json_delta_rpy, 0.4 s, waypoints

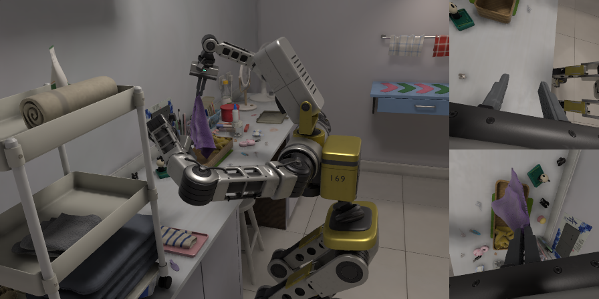R 532 -225 1112, 30 -2 -95, 89 38 27, 4. L 434 126 972, -4 -65 -76, -100 2 4, 49. Base. Camera -159 1219 1492, 35 -86 -37, -93 -36 -6

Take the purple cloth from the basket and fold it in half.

{"right": {"position": {"x": -31.4, "y": 115.9, "z": 2.9}, "rotation": {"roll": 3.9, "pitch": 3.4, "yaw": -15.6}, "grip": 0.06}, "left": {"position": {"x": -0.1, "y": 0.0, "z": 0.1}}, "base": {"forward": -0.1, "left": 0.0, "turn_left": 0.0}}
